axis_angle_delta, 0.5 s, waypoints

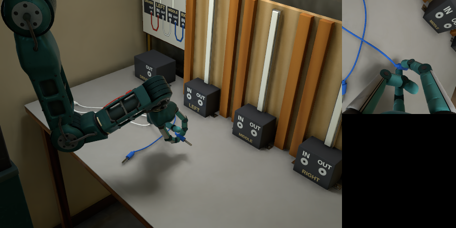R 424 -113 906, 45 -17 -88, -3 -98 17, 23, tips 0 30 106, 13 7 153, -12 7 154. Base. Camera -250 -824 1638, 56 61 -56, 74 -67 1

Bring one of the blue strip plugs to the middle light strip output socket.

position: 3.4 -3.8 0.0; rotation: -0.73 -0.11 0.67 31.7; gripper: 0.8; thumb: 0.0 0.0 0.0; index: -1.3 -0.7 -0.7; middle: 1.5 -0.9 -0.9
base: 0.0 0.0 0.0
